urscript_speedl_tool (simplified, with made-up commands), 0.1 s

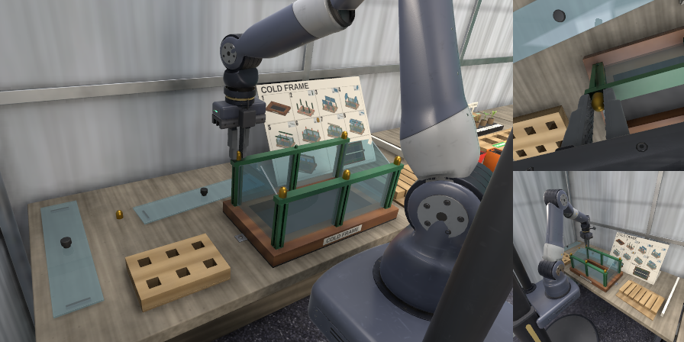R -23 333 732, 0 100 0, 85 0 52, 15. Base. Camera 504, 3 46 89, 100 -6 0

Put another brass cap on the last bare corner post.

speedl(in_tool([0.000, 0.000, 0.000, 0.00, 0.00, 0.00]), a=5)
rq_move(196)
set_base([0.000, 0.000, 0.00])
